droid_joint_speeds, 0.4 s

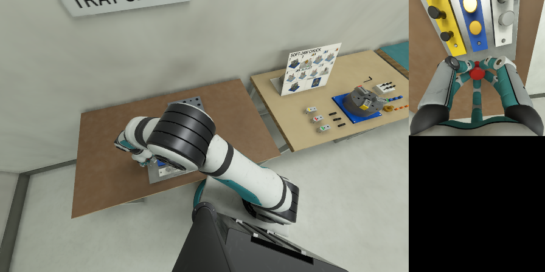R joints -86 43 96 0 41 -60, 101 566 116, 0 0 -100, -83 56 0, 26, tips 0 -21 146, 21 -7 145, 13 17 146, -12 17 146, -19 -6 145. Torso joints 803. Base. Head 18 66. Camera -3 209 875, 39 12 -91, 30 -95 0

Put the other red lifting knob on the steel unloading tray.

[-0.13, 0.23, -0.17, -0.01, -0.07, -0.51, 0.93, 0.000, 0.000, 0.000, -0.002, 0.002, 0.003, -0.002, 0.000, 0.000, -0.002, -0.002, 0.000, 0.002, -0.003, 0.003, 0.000, 0.000, 0.000, 0.000, 0.00, 0.00]
